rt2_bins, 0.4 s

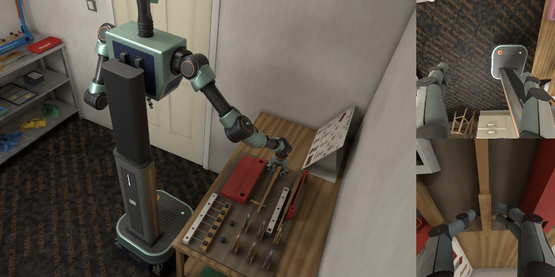R 313 -633 52, 21 2 -98, -10 100 0, 35, tips 0 -27 145, 12 26 147, -12 26 147. L 242 255 186, 0 5 -100, -5 -100 -4, 126, tips 0 75 145, 12 -74 147, -12 -74 147. Base. Camera -925 -911 1329, 65 38 -66, 54 -84 5

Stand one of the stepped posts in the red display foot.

0 128 129 118 128 128 128 183 128 128 128 128 128 128 128 128 128 128 128 128 128 128 128 0 128 128 128 128 128 128 128 128 128 128 128 128
